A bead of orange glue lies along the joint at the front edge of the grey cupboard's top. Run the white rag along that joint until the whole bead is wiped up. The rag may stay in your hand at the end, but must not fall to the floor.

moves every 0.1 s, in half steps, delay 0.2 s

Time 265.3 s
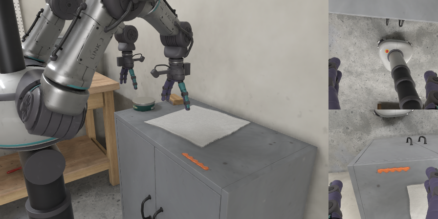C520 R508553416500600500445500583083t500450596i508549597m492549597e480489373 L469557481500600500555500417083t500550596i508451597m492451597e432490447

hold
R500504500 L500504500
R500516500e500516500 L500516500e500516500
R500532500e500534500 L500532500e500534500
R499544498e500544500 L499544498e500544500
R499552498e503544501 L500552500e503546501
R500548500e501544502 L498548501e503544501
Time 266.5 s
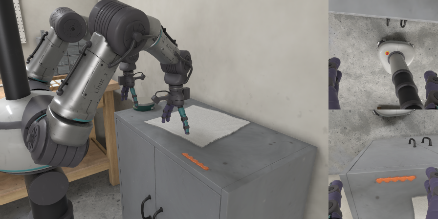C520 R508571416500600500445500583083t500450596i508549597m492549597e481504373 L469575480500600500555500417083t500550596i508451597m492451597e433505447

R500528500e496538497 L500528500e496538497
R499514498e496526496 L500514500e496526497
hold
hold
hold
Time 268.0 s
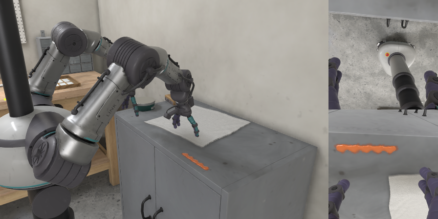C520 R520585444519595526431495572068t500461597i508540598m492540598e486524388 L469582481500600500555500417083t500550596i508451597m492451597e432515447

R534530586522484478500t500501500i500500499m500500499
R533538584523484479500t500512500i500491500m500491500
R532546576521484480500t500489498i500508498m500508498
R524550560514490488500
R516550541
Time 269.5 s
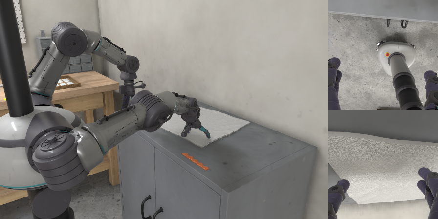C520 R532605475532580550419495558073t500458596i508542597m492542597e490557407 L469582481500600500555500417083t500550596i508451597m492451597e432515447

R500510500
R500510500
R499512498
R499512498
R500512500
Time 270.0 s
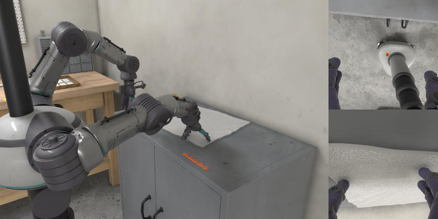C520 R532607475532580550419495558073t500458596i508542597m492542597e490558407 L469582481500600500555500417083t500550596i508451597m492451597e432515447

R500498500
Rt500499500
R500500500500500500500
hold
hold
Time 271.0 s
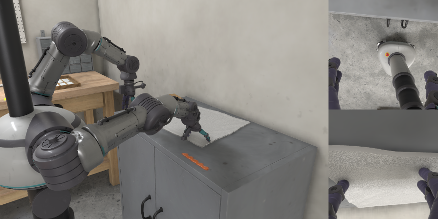C520 R532607475532580550419496558069t500460596i508540596m492539597e490558407 L469582481500600500555500417083t500550596i508451597m492451597e432515447

Rt500502500i500494500m500495500
Rt500502500i500494500m500495500
Rt500503500i500494501m500495500
Rt500503500i500493501m500495500
Rt500504500m500495500
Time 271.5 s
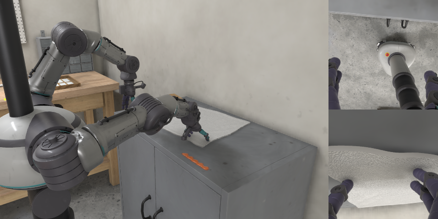C520 R532607475532580550419495558061t500462596i508535596m492533597e490558407 L469582481500600500555500417083t500550596i508451597m492451597e432515447

Rt500504500m500495500
Rt500504500i500495500m500495500
Rt500504500m500495500
Rt500504500i500495500m500495500
Rt500504500i500495500m500495500
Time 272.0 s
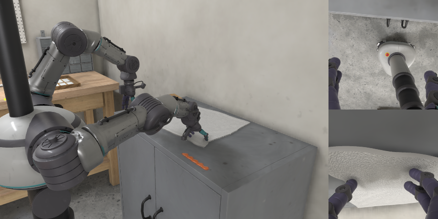C520 R532607475532580551419495558051t500467596i508532597m492526597e490558407 L469582481500600500555500417083t500550596i508451597m492451597e432515447

Rt500504500i500495500m500495500
Rt500504500i500495500m500495500
Rt500504500i500495500m500495500
Rt500505500i500495500m500495500
Rt500505500i500495500m500495500
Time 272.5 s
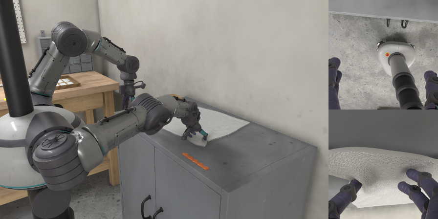C520 R532607475532580551419495558040t500473596i508529597m492519597e490558407 L469582481500600500555500417083t500550596i508451597m492451597e432515447

Rt500505500i500495500m500495500
Rt500505500i500495500m500495500
Rt500505500i500495500m500495500
Rt500505500i500495500m500495500
Rt500505500i500495500m500495500
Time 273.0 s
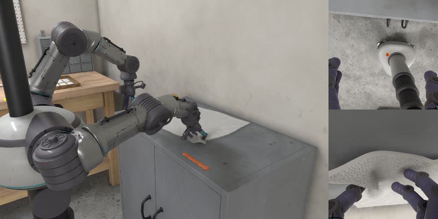C520 R532607475532580551419495558030t500479596i508526597m492513597e490558407 L469582481500600500555500417083t500550596i508451597m492451597e432515447

Rt500505500i500495500m500495500
R500502500t500505500i500495500m500495500
Rt500505500i500495500m500495500
Rt500505500i500495500m500495500
Rt500505500m500494500
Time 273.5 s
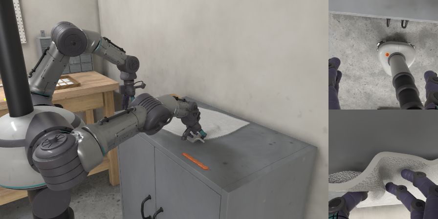C520 R532607475532580551419495558017t500486596i508523597m492505597e490558407 L469582481500600500555500417083t500550596i508451597m492451597e432515447

Rt500505500i500495500m500494500
Rt500506499m500494499
Rt500507499i500495500
Rt500507499i500495500
Rt500502499
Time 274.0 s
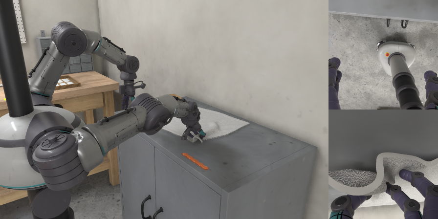C520 R532607475532580551419495558012t500489597i508522597m492502598e490558407 L469582481500600500555500417083t500550596i508451597m492451597e432515447

Ri500495500m500496498
Ri500495500
Ri500495500
Rt500503499i500495500
Ri500495500
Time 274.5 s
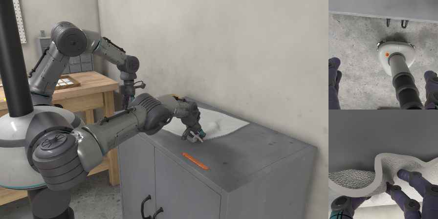C520 R532607475532580551419495558011t500489597i508519597m492502598e490558407 L469582481500600500555500417083t500550596i508451597m492451597e432515447

Ri500494500
hold
Ri500494500
Ri500494500
Ri500494499
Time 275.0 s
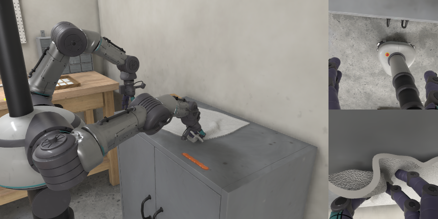C520 R532607475532580551419495558010t500489597i508517597m492502598e490558407 L469582481500600500555500417083t500550596i508451597m492451597e432515447

Ri500493499
hold
hold
Ri500494500
hold
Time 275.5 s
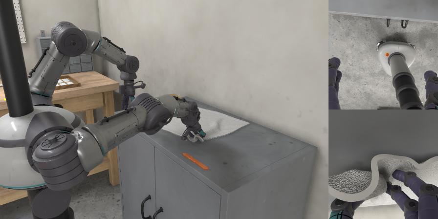C520 R532607475532580551419495558008t500489597i508515597m492502598e490558407 L469582481500600500555500417083t500550596i508451597m492451597e432515447

Ri500494500
Ri500493499
Ri500492499
Rt500510496i500492497m500491496
Rt500524485i500481490m500480487
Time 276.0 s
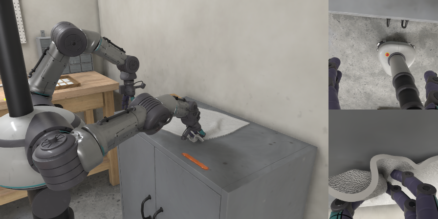C520 R532607475532580551419495558007t500489597i508513598m492502598e490558407 L469582481500600500555500417083t500550596i508451597m492451597e432515447

Rt500533472i500473482m500471477
Rt500533469i500473482m500470474
Rt500531470
Rt500531471i500475483
hold
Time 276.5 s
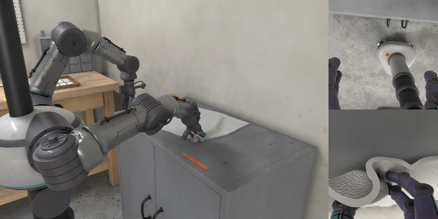C520 R532607475532580551419495558000t500493595i508507595m492501598e490558407 L469582481500600500555500417083t500550596i508451597m492451597e432515447

hold
hold
hold
hold
hold
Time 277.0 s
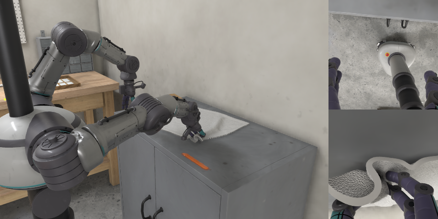C520 R532607475532580551419495559000t500493595i508507595m492501598e490558407 L469582481500600500555500417083t500550596i508451597m492451597e432515447

R497478495
R495452489
R492424484495500503500
R488408477489500505500
R484404468486500507500
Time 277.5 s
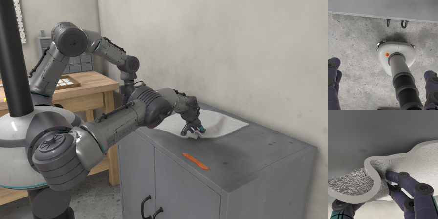C520 R531598473531581549419496559000t500493595i508507595m492501598e490550405 L469582481500600500555500417083t500550596i508451597m492451597e432515447

R481408458482500509500
R474418444481500512500
R469432430479500513500
R472452418479498511500
R483470410479498511500
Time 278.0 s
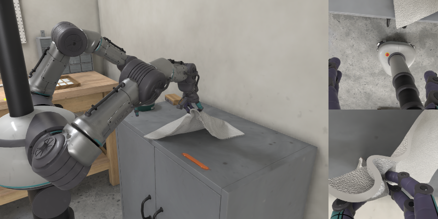C520 R525575459523591535419498559000t500493595i508507595m492501598e487531396 L469582481500600500555500417083t500550596i508451597m492451597e432515447

R502496407481500512500
R521518409481500512500
R535536415479500513500t500530472
R543550422479500511500
R544560428479500511500
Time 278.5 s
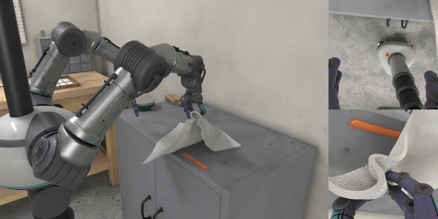C520 R526575437514597520419500559000t500493595i508507595m492501598e489524384 L469582481500600500555500417083t500550596i508451597m492451597e432515447

R543564434480500510500
R540572442484500508500
R534578452488500506500
R524574463
R515564477
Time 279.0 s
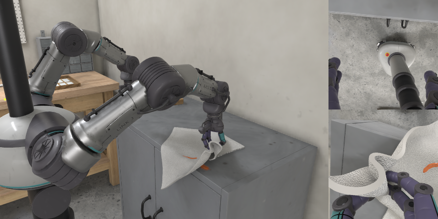C520 R538595418504600502419502558000t500493595i508507595m492501598e499534379 L469582481500600500555500417083t500550596i508451597m492451597e432515447

R507550487
R502534495
R501518497
R500506500
hold
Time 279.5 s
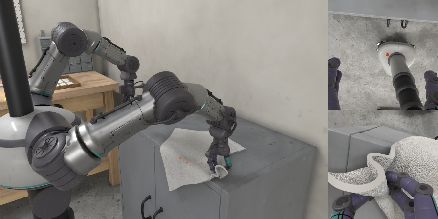C520 R540606414504600501419503558000t500493595i508507595m492501598e502539379 L469582481500600500555500417083t500550596i508451597m492451597e432515447

hold
hold
hold
hold
hold
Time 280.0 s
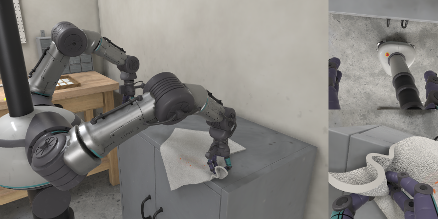C520 R540607414504600502419503558000t500493595i508507595m492501598e503539379 L469582481500600500555500417083t500550596i508451597m492451597e432515447

hold
hold
hold
hold
hold
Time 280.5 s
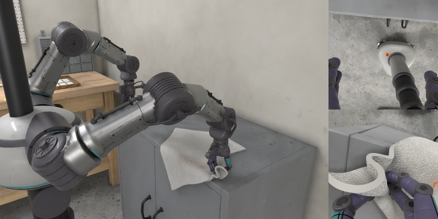C520 R540607414504600502419503558000t500493595i508507595m492501598e503539379 L469582481500600500555500417083t500550596i508451597m492451597e432515447

hold
hold
hold
hold
hold
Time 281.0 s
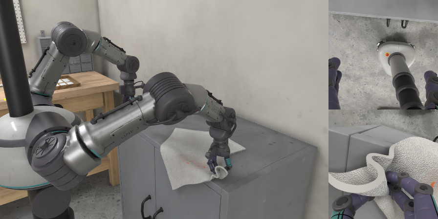C520 R540607414504600502419503558000t500493595i508507595m492501598e503539379 L469582481500600500555500417083t500550596i508451597m492451597e432515447

hold
hold
hold
hold
hold
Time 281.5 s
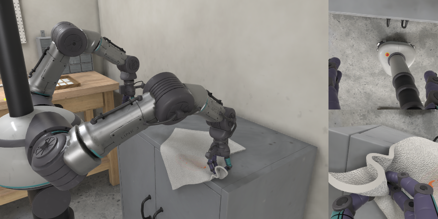C520 R540607414504600502419503558000t500493595i508507595m492501598e503539379 L469582481500600500555500417083t500550596i508451597m492451597e432515447

hold
hold
hold
hold
hold
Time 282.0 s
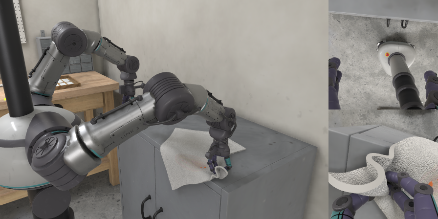C520 R540607414504600502419503558000t500493595i508507595m492501598e503539379 L469582481500600500555500417083t500550596i508451597m492451597e432515447

hold
hold
hold
hold
hold
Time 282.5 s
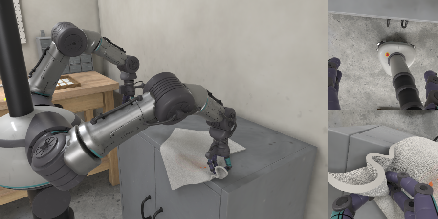C520 R540607414504600502419503558000t500493595i508507595m492501598e503539379 L469582481500600500555500417083t500550596i508451597m492451597e432515447

hold
R500500500
R502500499
R503500496
hold
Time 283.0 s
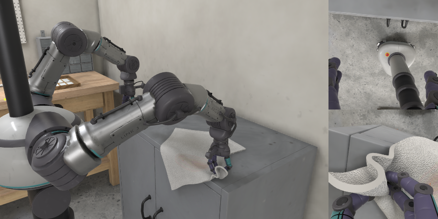C520 R540606414504600502419503558000t500493595i508507595m492501598e503539379 L469582481500600500555500417083t500550596i508451597m492451597e432515447

R503502496
hold
R503500496
R503500496
R503500496
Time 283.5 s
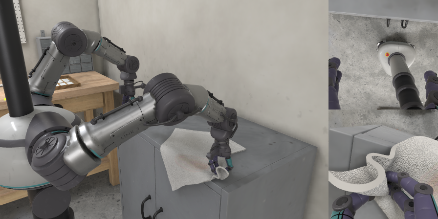C520 R541607414504600502419503558000t500493595i508507595m492501598e503539378 L469582481500600500555500417083t500550596i508451597m492451597e432515447

R503502496
R503502496
R503500496
R503500496
R504502498
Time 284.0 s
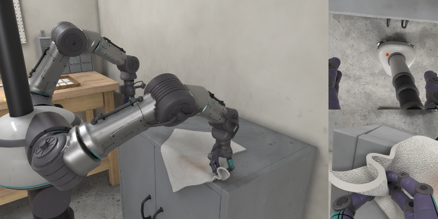C520 R541607413504600502419503558000t500493595i508507595m492501598e503539378 L469582481500600500555500417083t500550596i508451597m492451597e432515447

R504502498
R503500496
hold
R503502496
hold
